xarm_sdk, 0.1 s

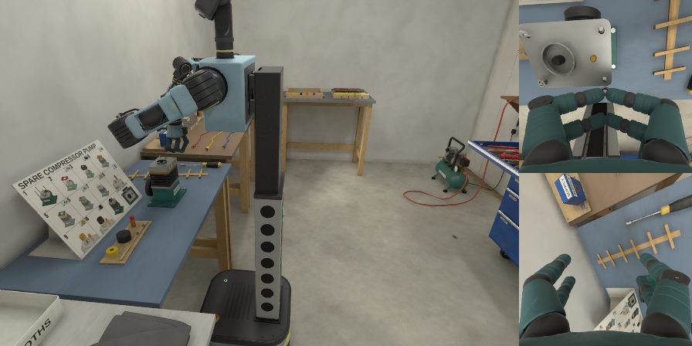R 402 -326 323, 36 -10 -93, -87 32 -37, 93, tips 18 -55 131, 19 55 131, -19 55 131, -19 -55 131. L 290 -62 194, 0 1 -100, -5 -100 -1, 1, tips 19 8 108, 19 -9 108, -19 -6 108, -19 7 108. Base. Camera -204 1111 667, 11 -90 -42, -99 -12 0
right.set_servo_cartesian([402.5, -326.4, 323.1, -158.3, 1.5, -109.5])
right.set_gripper_position(709)
right.move_thumb(18.4, -54.7, 131.3)
right.move_index(18.6, 54.6, 131.2)
right.move_middle(-18.6, 54.6, 131.4)
right.move_ring(-18.6, -54.5, 131.2)
left.set_servo_cartesian([290.1, -62.5, 194.0, -179.6, -0.1, -3.1])
left.set_gripper_position(4)
left.move_thumb(18.6, 7.8, 108.5)
left.move_index(18.6, -9.0, 108.4)
left.move_middle(-18.6, -6.4, 107.9)
left.move_ring(-18.6, 6.6, 107.8)
base.move(0.0, 0.0, 0.0)

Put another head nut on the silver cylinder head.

right.set_servo_cartesian([402.6, -326.3, 323.1, -158.3, 1.6, -109.5])
right.set_gripper_position(713)
right.move_thumb(18.4, -54.9, 131.2)
right.move_index(18.6, 54.9, 131.2)
right.move_middle(-18.6, 54.9, 131.3)
right.move_ring(-18.6, -54.9, 131.2)
left.set_servo_cartesian([290.0, -62.5, 189.5, -179.8, -0.2, -3.1])
left.set_gripper_position(0)
left.move_thumb(18.6, 6.4, 107.7)
left.move_index(18.6, -6.2, 106.7)
left.move_middle(-18.6, -4.9, 106.5)
left.move_ring(-18.6, 5.1, 106.4)
base.move(0.1, -0.1, 0.0)
